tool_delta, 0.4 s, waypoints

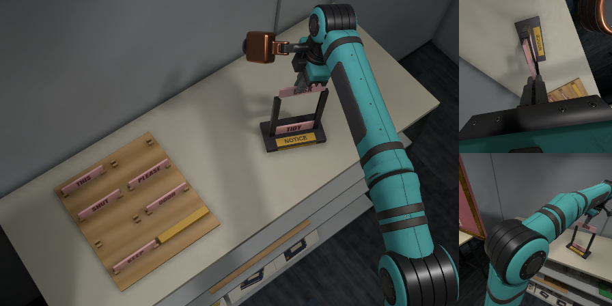R 198 1200 816, -19 98 -4, 21 0 -98, 4. Camera 2244, 2 89 46, 100 -2 0

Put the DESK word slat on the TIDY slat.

R516500581500500500496
